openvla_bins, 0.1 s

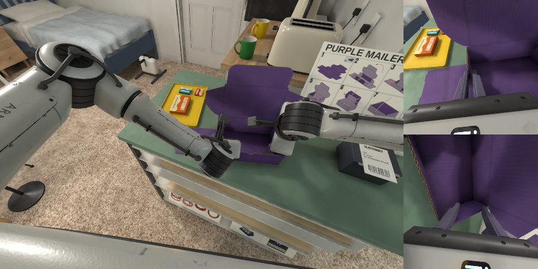R 255 2 555, 26 11 96, 29 -96 3, 67. L 57 10 605, 10 -17 98, 99 8 -9, 12. Base. Head 8 52. Camera 500, 0 -62 -78

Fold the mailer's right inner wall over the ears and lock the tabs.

128 129 128 128 128 128 130 128 128 128 128 128 128 28 128 128 128 128 128
